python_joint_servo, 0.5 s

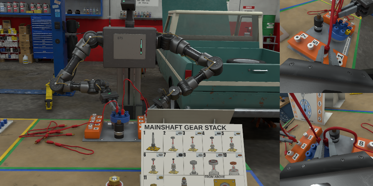R joints 20 38 -77 131 30 -55 -157, 420 -80 150, 71 48 -52, 56 -83 0, 15. L joints 62 51 -119 120 8 -12 -129, 390 114 115, 28 -80 -53, -94 -34 1, 15. Torso joints 922. Base. Camera 2073 -21 697, -96 5 -26, 4 100 2
right.servo_j([0.344, 0.658, -1.346, 2.290, 0.531, -0.951, -2.747])
right.gripper.move(0.015)
left.servo_j([1.077, 0.898, -2.079, 2.101, 0.148, -0.203, -2.247])
left.gripper.move(0.015)
torso.move(0.922)
base.move(0.000, 0.000, 0.000)

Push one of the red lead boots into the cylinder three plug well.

right.servo_j([0.343, 0.657, -1.360, 2.263, 0.535, -0.923, -2.739])
right.gripper.move(0.000)
left.servo_j([1.059, 0.887, -2.081, 2.078, 0.161, -0.194, -2.258])
left.gripper.move(0.000)
